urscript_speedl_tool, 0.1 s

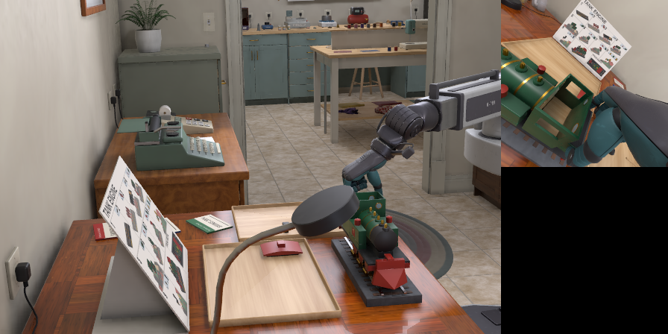R 249 534 1561, -1 100 2, -99 -1 -10, 45, tips 16 3 122, 15 94 121, 7 32 70, -8 29 64, -17 31 56. Base. Camera 659, -1 26 96, 100 3 0

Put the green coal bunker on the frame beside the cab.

speedl(in_tool([-0.001, -0.004, 0.002, 0.00, 0.00, 0.00]), a=5)
rq_move(173)
set_thumb([-0.011, 0.001, 0.001])
set_index([0.000, 0.000, 0.000])
set_middle([0.000, 0.000, 0.000])
set_ring([0.000, 0.000, 0.000])
set_little([0.000, 0.000, 0.000])
set_base([0.000, 0.000, 0.00])
